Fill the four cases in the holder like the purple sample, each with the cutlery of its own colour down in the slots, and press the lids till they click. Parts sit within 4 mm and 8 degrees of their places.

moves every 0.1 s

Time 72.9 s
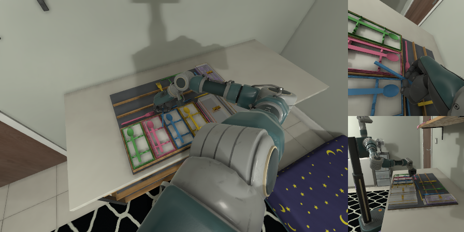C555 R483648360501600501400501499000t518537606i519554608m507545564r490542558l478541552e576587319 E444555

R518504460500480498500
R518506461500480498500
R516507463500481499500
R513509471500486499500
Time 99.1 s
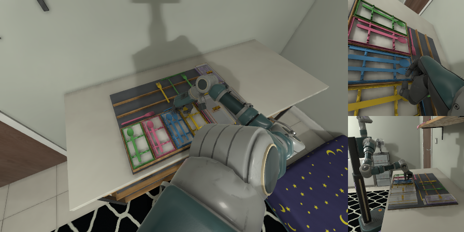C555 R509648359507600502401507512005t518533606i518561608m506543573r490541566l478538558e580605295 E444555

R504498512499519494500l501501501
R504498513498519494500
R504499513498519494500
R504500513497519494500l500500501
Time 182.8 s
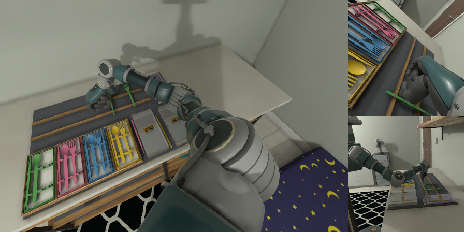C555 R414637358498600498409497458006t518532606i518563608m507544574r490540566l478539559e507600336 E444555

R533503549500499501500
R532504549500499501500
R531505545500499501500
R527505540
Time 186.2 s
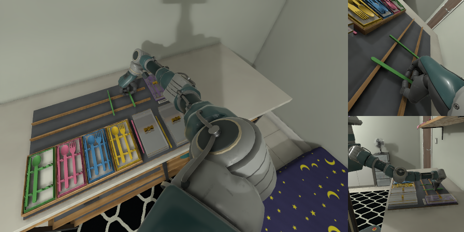C555 R436648391495600497410495457000t517535607i518556609m507544574r490540566l478539559e504592340 E444555

Rt500500498i500498498m500500498r500500499l501500499
Rt501502498i501498498m500500497r500500497l501501497
Rt501504499i501497499m500500497
R500499498m500500497r500500497l501500497
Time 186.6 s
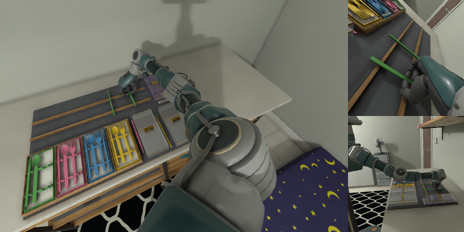C555 R436648391496600497410495457000t518535606i519556607m507544571r490540563l479540557e504592340 E444555

R500496498i500497499m500500497r500500497l500500498
R501492499t500503499i500496499m500500497l500500498
R501488499m500500497r500500497l500500498
R501483498t500504498m500500497l500501498e506492505
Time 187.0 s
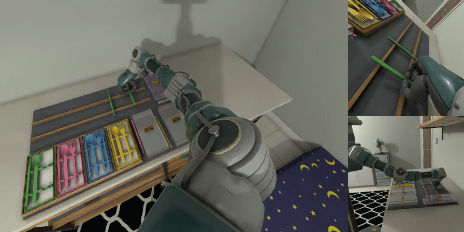C555 R436645391495600497410495456000t518535606i519555608m507544567r491540560l479540554e505592340 E444555

R500479498
R501485499i501496498m500501498r499501499l500501499
R500494498
hold
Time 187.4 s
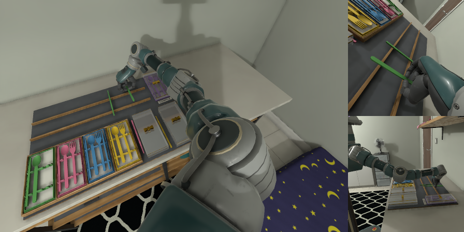C555 R435640391496600497410495456000t518536606i519555608m507545565r490541558l478541553e507590341 E444555

Rt500503499r500501499
R500499498
R497497492
R492495483
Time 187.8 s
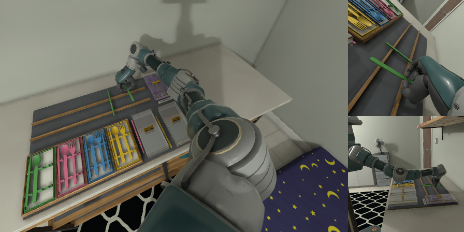C555 R435639389496600497410495456000t517535606i519555608m507545565r490541558l478541552e508591341 E444555

R485494472
R478494463500501501500
R473496454
R470498449500500501500
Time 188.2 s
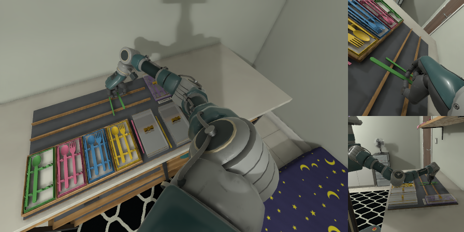C555 R425637374495600498410494457000t517535606i519555608m507545565r490541558l478541552e512596339 E444555

R469498447500500501500
R469499448
R468499448500500501500
R468500448500500501500
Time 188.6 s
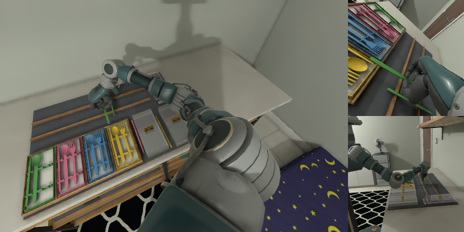C555 R412637353494600498410494457000t517535606i519555608m507545565r490541558l478541552e510602335 E444555

R469500447500500502500
R469500447e484508491
R469501448500501501500
R468501448500501501500
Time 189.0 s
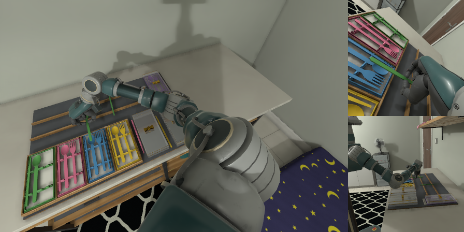C555 R399637333492600498410492458000t517535606i519555608m507545565r490541558l478541552e503606331 E444555

R468502447
R469502447
R470503448500500501500
R469503448
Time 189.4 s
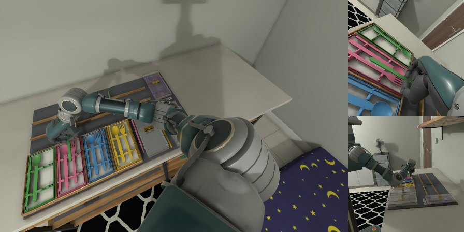C555 R387638312491600498410491458000t517535606i519555608m507545565r490541558l478541552e492609324 E444555

R469504448501501502500
R470506449
R473507454
R477508461500500501500
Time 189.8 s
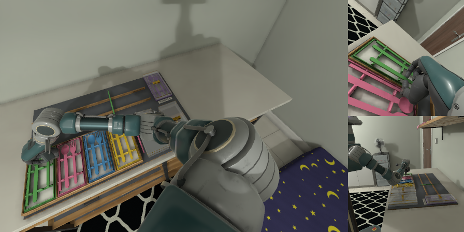C555 R375640293490599499409490459000t517535606i519555608m507545565r490541558l478541552e481611315 E444555

R483509471
R489510480
R495507490
hold
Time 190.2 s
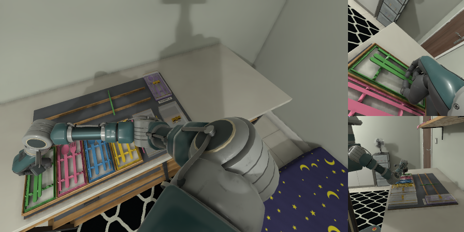C555 R371643286489599498409490459000t517535606i519555608m507545565r490541558l478541552e476612309 E444555

hold
hold
hold
R504502499500501500500
R506504499500502500500
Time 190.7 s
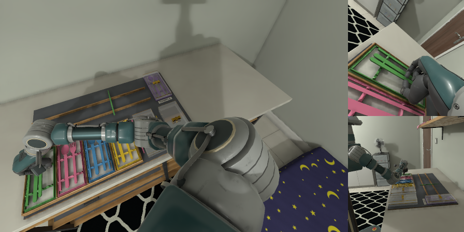C555 R371643286489599498409489459000t517535606i519555608m507545565r490541558l478541552e477613309 E444555

R506505499
R502505499
R500506499
R500506498
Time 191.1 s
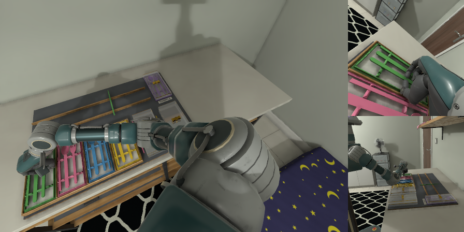C555 R372645286489599498409489461000t517535606i519555608m507545565r490541558l478541552e478614309 E444555

R500504498
Rt501503499i500496497r500501499
hold
hold
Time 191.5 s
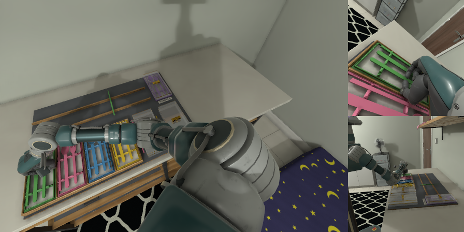C555 R372646286489599498409489460000t518535606i519555607m507545565r490542557l478541552e478614309 E444555

hold
hold
hold
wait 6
Rt501502499i501498499
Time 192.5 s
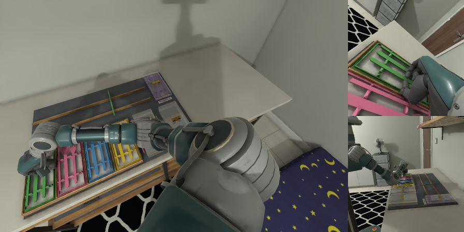C555 R372646286489599498409489460000t518535606i519555607m507545565r490542557l478541552e478614309 E444555

Rt500501500i500499500
Rt500499500i500501500
Rt500498500i500502500
Rt500498500i500502500
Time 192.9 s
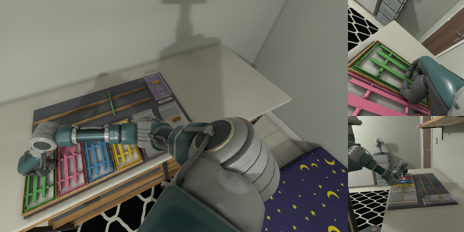C555 R372646286489599498409489460002t518534606i519556607m507545565r490542557l478541552e478614309 E444555

Rt500497501i499502500
R501502499t500497501i499502500
Rt500497501
R501500500t500497501
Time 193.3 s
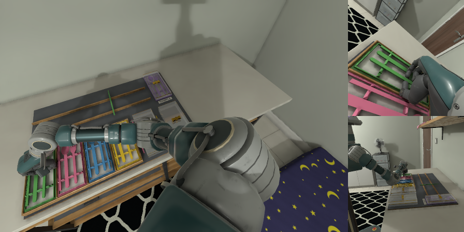C555 R372646286489599498409489460004t517533606i518558607m507545565r490542557l478541552e478614309 E444555

R502493501t500497501
R503486505t500497501
R507480515500500500500t501500500i500502500m500499502r500500502l500500502
R513481527t500503500m500499505l500500503
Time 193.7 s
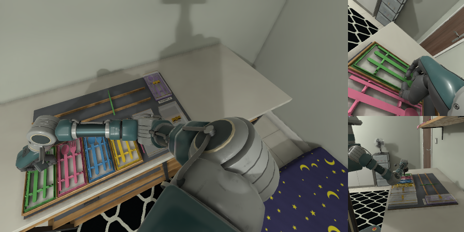C555 R374640290490599498409490461007t518530607i518560607m507544566r490542558l478541553e479613312 E444555

R519485540500500499500m499500506r500498506l500499503
R522490546i500501500m499500506r500499504l500500503
R522493549m500500502r500501503l500500502
R523496548500499499500m500500502r500500502l500500502
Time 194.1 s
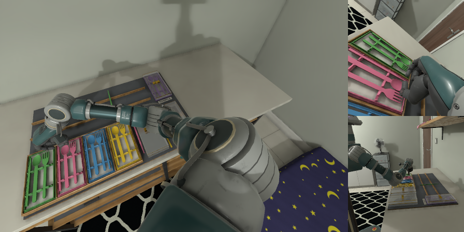C555 R383635309490600498409490460005t517533607i518561608m506544572r490542563l478541557e487610321 E444555

R523498548m500500502r500500502
R523499549
R523500550500500499500r500500502l501500501
R523502549500500498500m500500501r500499501
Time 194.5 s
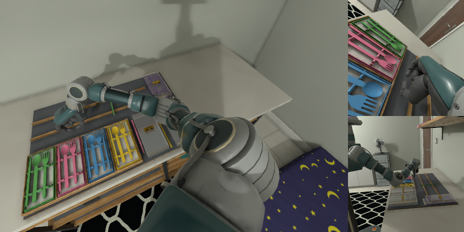C555 R392635329492600498409492460004t517533607i518561608m506544574r490541565l478540558e495606328 E444555

R523502549r500499501l500499501
R523503549500499499500l500499501
R523504549500499499500
R523504549
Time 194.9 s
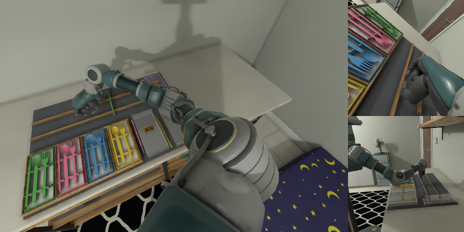C555 R402636350493600497409493459004t517533607i518561608m506544574r490540566l478539559e499602333 E444555

R522505548500500499500
R522506546
R519507539501500499500
R516508532
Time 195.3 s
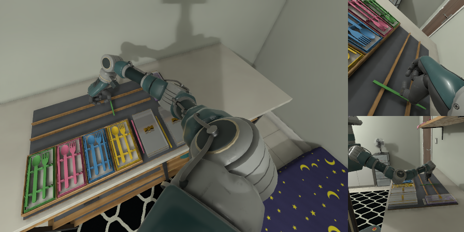C555 R410639368494600497409494459004t517533607i518561608m506544574r490540566l478539559e500598336 E444555

R511508523501500499500
R507507515
R504504506
hold
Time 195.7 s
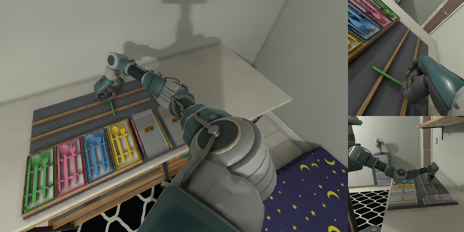C555 R413641373495600498409495459004t517533607i518561608m506544574r490540566l478539559e499596336 E444555

hold
hold
R503504500
R505508501
R504515501
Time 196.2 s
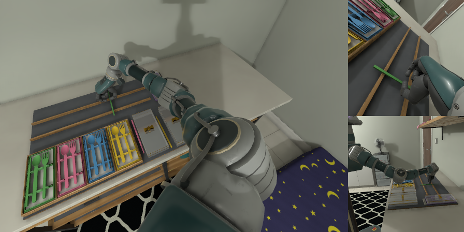C555 R414642374495600498409495459004t517533607i518561608m506544574r490540566l478539559e499596336 E444555

R502518499
R500515498
R500509498
hold
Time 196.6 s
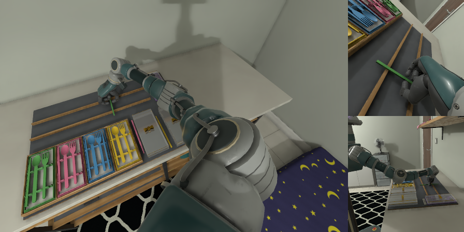C555 R414648374495600498409495459004t517533607i518561608m506544574r490540566l478539559e498598335 E444555

hold
hold
Rt500502499i500498500
Rt500505499i500495500
Rt500504500
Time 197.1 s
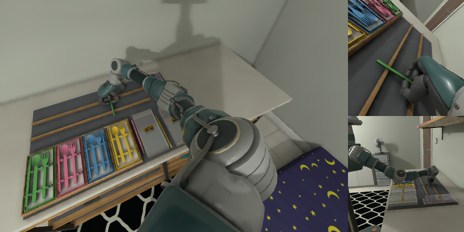C555 R414648374495600498409495459000t517536606i518558608m506544574r490540566l478539559e498598335 E444555

Rt500503500i501495500
Ri501495500
Rt500497500i500499500
Rt500499499i500499499m500500499r500500499
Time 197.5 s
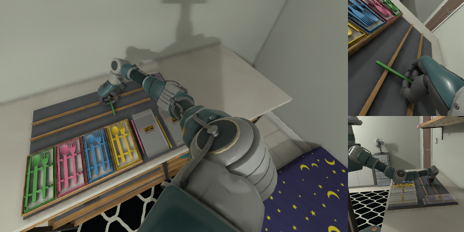C555 R414648374495600498409495459000t517535607i519555608m506544574r490540566l478539559e498598335 E444555

Rt500502498i500498498m500500497r500500497l501500497
Rt501504498i501496498
R500499499m500500497r500500497
R500497499m500500497r500500497l500500498
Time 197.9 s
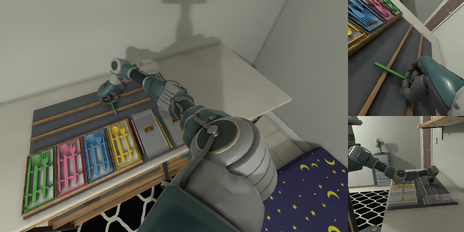C555 R414648374495600498409495459000t518537605i519554607m506544571r490540562l479539556e498598335 E444555

R500492498t500503499m500500497r500500497l500500498
R501488498m500500497r500500497l500500498
R501482499i500497499m500500497l500501498
R500479499m500500497r500501498
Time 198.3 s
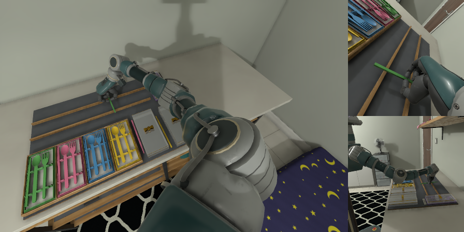C555 R414642374495600498409495459000t518537606i519554608m506544567r490540559l479540554e499597336 E444555

R500485499
Rm500501498l500501499
Ri501496498r499501499
R500500498
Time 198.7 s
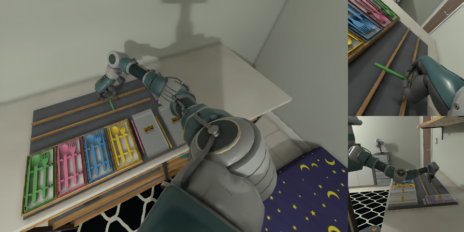C555 R414640374495600498409495459000t517537606i519553608m506545564r490541558l478541553e500596337 E444555

R499499497
R497496491
R494494483
R490494471e505503499
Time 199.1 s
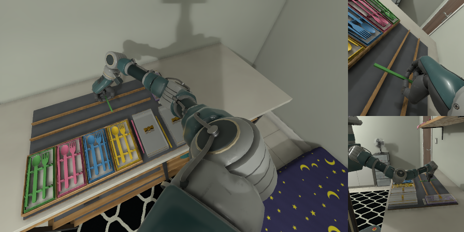C555 R412638370495600498409495459000t517537606i520553608m506545564r490542558l478541553e500597336 E444555

R486496461
R482497452499501499500
R479498447
R478499444
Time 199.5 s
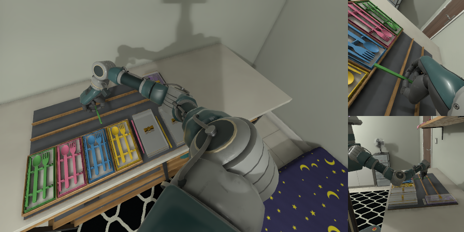C555 R404637351496600497409495460000t517537606i520553608m506545564r490542558l478541553e502601334 E444555

R479500444500501500500
R479500444
R479500445500501500500
R478501444500501500500
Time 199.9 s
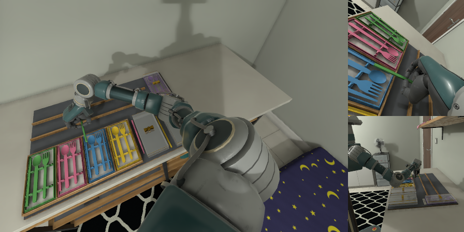C555 R397637332496600498408496461000t517537606i520553608m506545564r490542558l478541553e498606329 E444555

R478502444
R478503444500501499500
R478503445
R478503445500501500500
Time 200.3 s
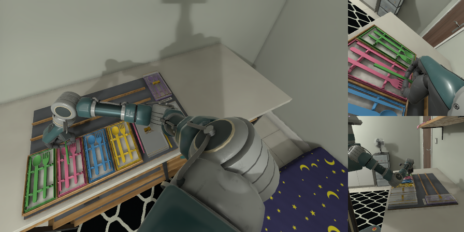C555 R387638307497600497408496462000t517537606i520553608m506545564r490542558l478541553e490610323 E444555

R480504446500501500500
R482505451500501500500
R484506458500501500500
R488507469
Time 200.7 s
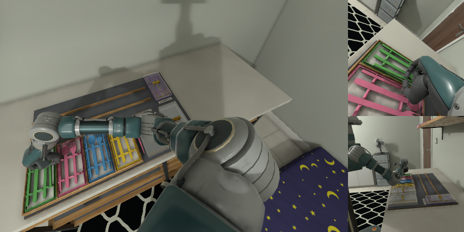C555 R379640288497600497407497464000t517537606i520553608m506545564r490542558l478541553e481612314 E444555

R492508478
R497506489
R499503495
hold
hold
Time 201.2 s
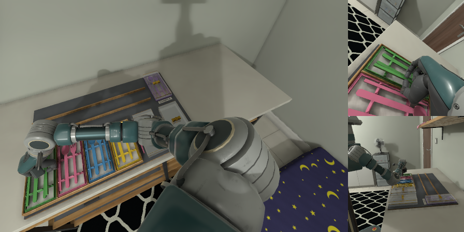C555 R378642285497600497407496464000t517537606i520553608m506545564r490542558l478541553e479613311 E444555

hold
R501503499500502500500
R503506500500503500500
R503507500
R501505499
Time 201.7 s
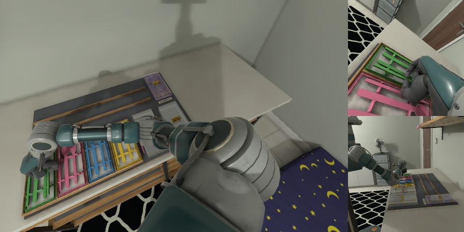C555 R379643285497600497406496466000t517537606i520553608m506545564r490542558l478541553e480614311 E444555

R500505499
R500506498
hold
hold
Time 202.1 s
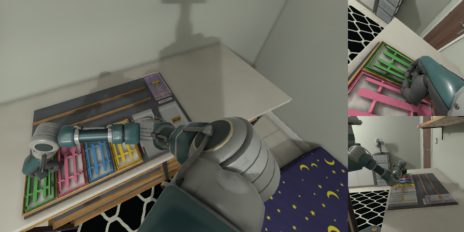C555 R378645285497600497406496466000t517537606i520553607m506545564r490542558l478541553e481615310 E444555

hold
Rt501502499i500498499
Rt500499500i500499500
Ri500501500
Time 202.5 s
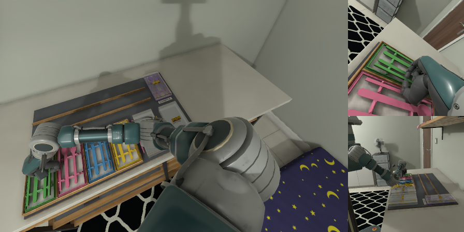C555 R378645285497600497406496466000t518535606i519553608m506545564r490542558l478541553e481615310 E444555

Rt500499500i500502500
Rt500498500i500503500
Rt500497500i500503500
Rt500497500i500504500
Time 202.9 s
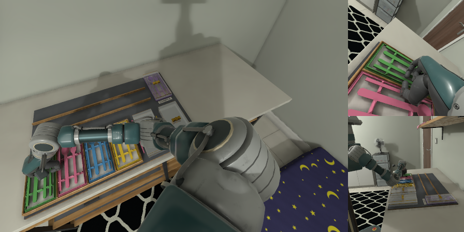C555 R378645285497600497406496466003t518533606i519556607m506545564r490542558l478541553e481615310 E444555

Rt500499500
R500498500500502500500i500503500
R501492500500504500500
R502488502500509500500i499502501
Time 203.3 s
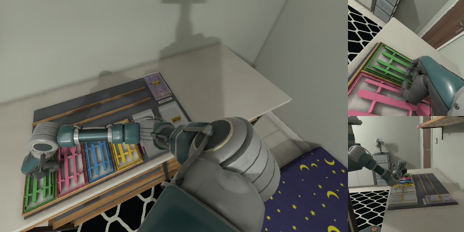C555 R379644285497600497405496469005t518532606i519559607m506545564r490542558l478541553e481615310 E444555

R504487503501514499500t500501500i499502501m500499503r500500502l500500502
R505488504501518499500m500499505r500498503
R505488504501519499500m500500506r501497504l501498503
R505489504501519499500m500500506r500498503l501498503
